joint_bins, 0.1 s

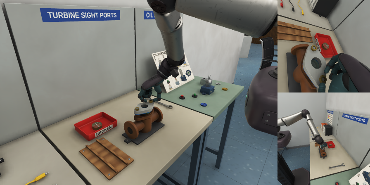R joints -20 75 -52 100 -65 -71 48, 543 -51 134, 0 -1 -100, 73 68 0, 14, tips 17 26 106, 17 67 108, 6 44 74, -10 41 66, -22 39 59. Torso joints 919. Base. Camera 121 543 505, 58 -71 -40, -78 -63 -1

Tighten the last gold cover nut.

133 134 125 108 107 110 108 39 128 128 128 128 128 128 128 128 128 128 128 128 128 128 128 128 128 128 128
